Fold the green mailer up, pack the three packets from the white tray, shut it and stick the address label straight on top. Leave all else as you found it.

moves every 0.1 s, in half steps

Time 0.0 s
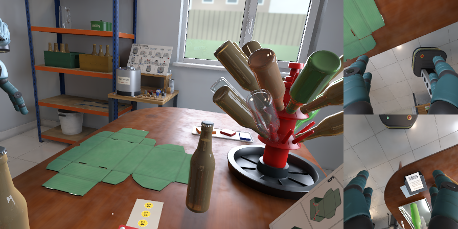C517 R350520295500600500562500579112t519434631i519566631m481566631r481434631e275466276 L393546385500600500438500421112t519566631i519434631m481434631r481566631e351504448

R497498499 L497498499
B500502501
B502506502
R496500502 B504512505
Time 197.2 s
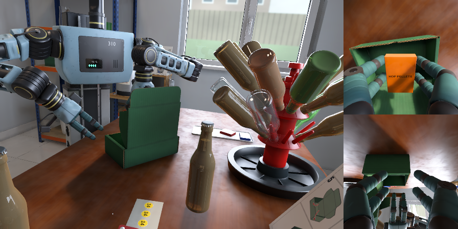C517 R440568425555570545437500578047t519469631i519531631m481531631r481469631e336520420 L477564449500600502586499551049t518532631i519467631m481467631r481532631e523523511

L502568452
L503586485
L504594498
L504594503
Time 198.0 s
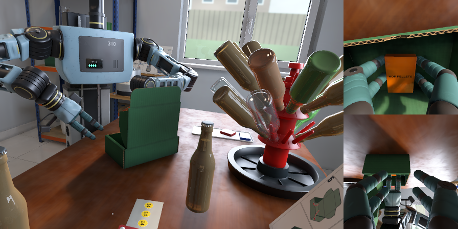C517 R440568425555570545437500578047t519469631i519531631m481531631r481469631e336519420 L478590445500600501586500551049t518532631i519467631m481467631r481532631e518533510

L499520503
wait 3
Lt500494499i500510498m500510498r500490498
Lt500498500i500504500m500503500r500497500
Lt500501500i500499500m500499500r500501500
Lt500503500i500497500m500497500r500503500
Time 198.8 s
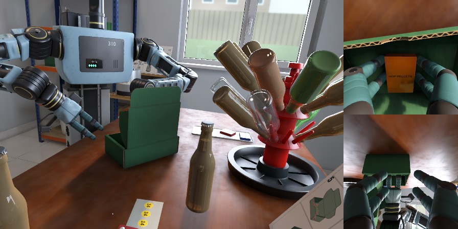C517 R440568425555570545437500578047t519469631i519531631m481531631r481469631e336519420 L478591445500600500586500551051t518533631i519466631m481466631r481533631e518535510

Lt500505500i500495500m500495500r500505500
Lt500510500i500490500m500490500r500510500
Li500492500m500492500r500508500
Lt500505500i500495500m500495500
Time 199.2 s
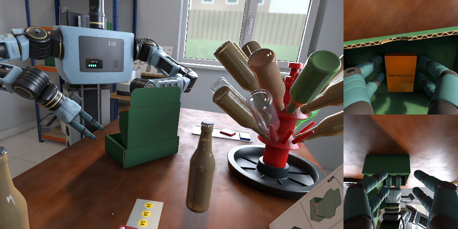C517 R440568425555570545437500578047t519469631i519531631m481531631r481469631e336519420 L478591445500600500586500551067t518542631i519458631m481458631r481541631e518535510

Li500499500r500502500
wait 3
L499498503
hold
L499488503
L502446504
L500400509
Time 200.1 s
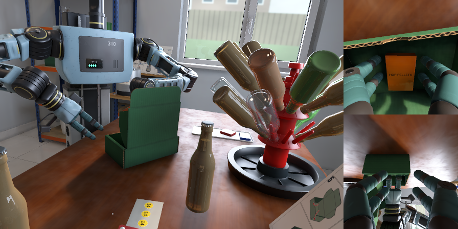C517 R440568425555570545437500578047t519469631i519531631m481531631r481469631e336519420 L477589445500600500586500551070t518543631i519457631m481457631r481543631e518534510

L498378535
L499384568
L518416603500502500500
L543448626502506499500
